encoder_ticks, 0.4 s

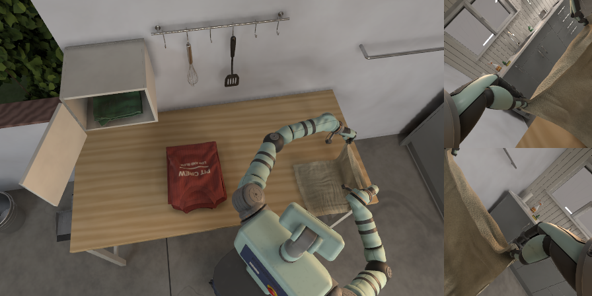R joints 57 20 -47 95 38 -113 106, 580 -46 977, 29 -6 -96, 94 -19 30, 0, tips 13 35 103, 19 45 105, 7 44 104. L joints 73 45 -58 52 122 -48 -28, 701 188 1000, 21 -20 -96, -68 67 -30, 0, tips 15 -37 105, 19 -45 106, 3 -38 104. Torso joints 283. Base. Camera -251 11 2335, 29 36 -89, 78 -63 0
2697,2274,1515,3125,2486,758,3251,0,13,35,103,19,45,105,7,44,104,2875,2556,1390,2638,3431,1507,1730,0,15,-37,105,19,-45,106,3,-38,104,283,0,0,2048

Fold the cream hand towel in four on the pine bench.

2696,2198,1574,3235,2541,525,3310,0,18,66,84,15,22,92,4,34,98,2860,2719,1394,2867,3423,1531,1838,0,17,-69,88,15,-20,93,4,-31,99,284,0,0,2048
